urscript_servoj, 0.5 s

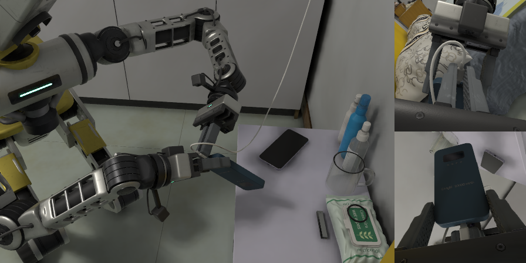R joints 49 -9 -41 85 -123 60 108, 473 219 180, 19 92 -35, -69 -13 -71, 68. L joints 30 85 -32 119 -36 31 -111, 446 213 207, 51 -83 -25, -65 -18 -73, 10. Torso joints 26. Camera 882 -153 788, -57 46 -68, 63 78 -1
servoj([0.8608, -0.1533, -0.7175, 1.4872, -2.1429, 1.0555, 1.8839]) # right
rq_move(98) # right
servoj([0.5294, 1.4770, -0.5523, 2.0724, -0.6261, 0.5402, -1.9434]) # left
rq_move(231) # left
set_torso([0.026])

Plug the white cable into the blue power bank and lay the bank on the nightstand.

servoj([0.8564, -0.1464, -0.7092, 1.5099, -2.1276, 1.0563, 1.8814]) # right
rq_move(121) # right
servoj([0.5141, 1.4659, -0.5576, 2.0276, -0.6270, 0.5451, -1.9768]) # left
rq_move(255) # left
